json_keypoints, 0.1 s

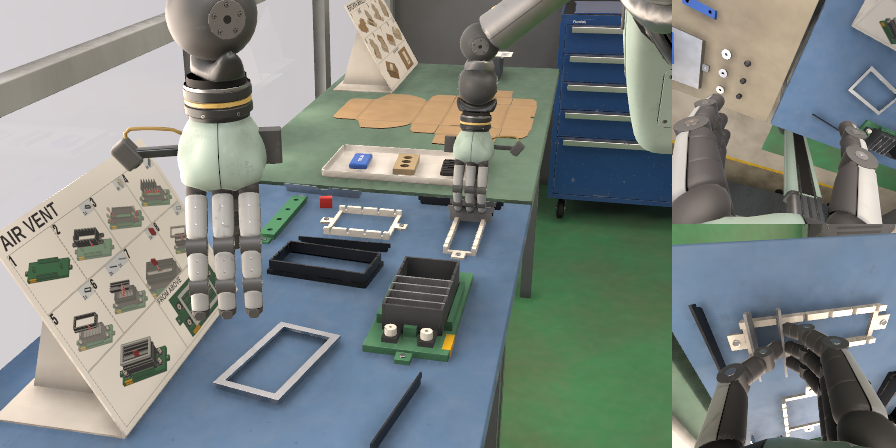R 375 -542 43, 0 15 -99, -1 99 15, 0, tips 0 -9 145, 23 7 147, 0 7 146, -23 8 147. L 479 390 326, -1 1 -100, 34 -94 -1, 126, tips 0 76 145, 23 -74 147, 0 -74 147, -23 -74 147. Base. Camera 166 1087 679, 26 -88 -38, -96 -28 -2
{"right": {"points": [375.4, -560.7, 162.0, 375.0, -552.3, 41.8, 374.8, -532.6, 44.9], "thumb": [0.0, -9.3, 144.5], "index": [23.0, 6.8, 146.6], "middle": [0.0, 7.4, 146.4], "ring": [-23.0, 7.5, 146.6]}, "left": {"points": [479.4, 388.9, 445.6, 503.3, 321.0, 324.9, 454.0, 458.6, 326.2], "thumb": [0.0, 75.7, 144.9], "index": [23.0, -74.1, 146.5], "middle": [0.0, -74.1, 146.5], "ring": [-23.0, -74.1, 146.5]}, "base": [0.0, 0.0, 0.000]}

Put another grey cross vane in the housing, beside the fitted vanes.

{"right": {"points": [375.3, -560.5, 164.0, 374.9, -552.1, 43.9, 374.7, -532.3, 46.9], "thumb": [0.0, -1.5, 140.9], "index": [23.0, 2.7, 144.6], "middle": [0.0, 4.3, 145.1], "ring": [-23.0, 3.2, 144.9]}, "left": {"points": [479.2, 389.1, 445.7, 503.1, 321.0, 325.1, 453.8, 458.5, 326.2]}, "base": [-0.1, 0.1, 0.000]}
